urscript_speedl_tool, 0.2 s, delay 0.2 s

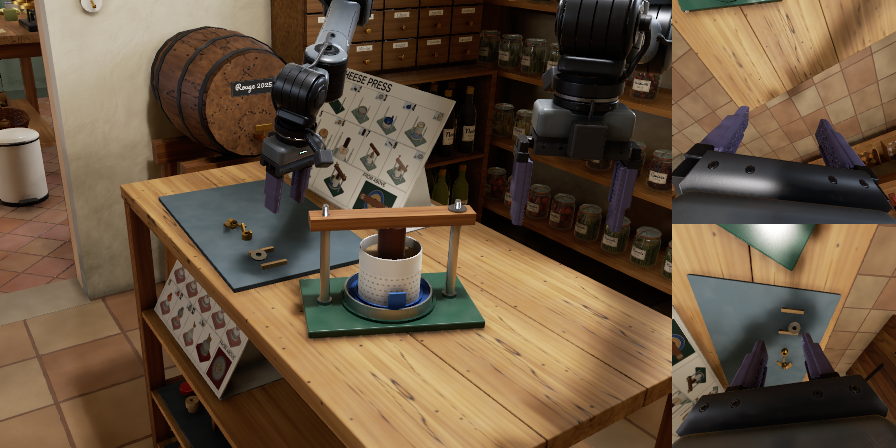R -83 438 1105, -15 97 20, -69 4 -72, 49. L 259 288 693, 0 100 0, 99 0 -14, 94. Base. Camera 1399, 1 40 92, 100 -1 0

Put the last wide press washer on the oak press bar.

speedl(in_tool([-0.022, 0.035, 0.145, 0.08, -0.05, 0.19]), a=5) # right
rq_move(123) # right
speedl(in_tool([0.000, 0.000, 0.000, 0.00, 0.00, 0.00]), a=5) # left
rq_move(0) # left
set_base([0.000, 0.000, 0.00])
